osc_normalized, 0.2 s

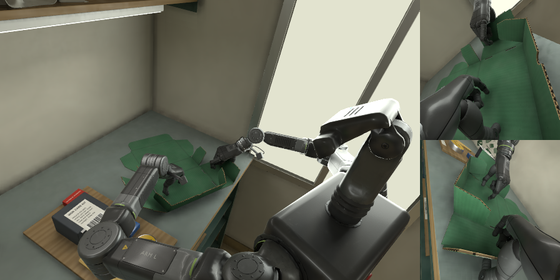R 513 -181 864, 11 15 -98, 34 92 18, 29, tips 15 16 107, 16 77 107, 6 44 74, -10 40 66, -22 39 60. L 521 52 864, 2 -1 -100, -41 91 -2, 41, tips 11 -10 120, 15 -89 122, 6 -44 75, -10 -40 66, -21 -39 60. Base. Camera -61 448 1621, 59 -56 -58, -60 -79 14

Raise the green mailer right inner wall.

[0.003, 0.029, -0.002, 0.000, 0.000, 0.000, 0.41, 0.000, 0.000, 0.000, 0.000, 0.000, 0.000, 0.000, 0.000, 0.000, 0.000, 0.000, 0.000, 0.000, 0.000, 0.000, 0.002, 0.001, -0.001, 0.000, 0.000, 0.000, 0.00, -0.002, 0.002, -0.006, 0.000, 0.000, 0.000, 0.000, 0.000, 0.000, 0.000, 0.000, 0.000, 0.000, 0.000, 0.000, 0.000, 0.000, 0.000]
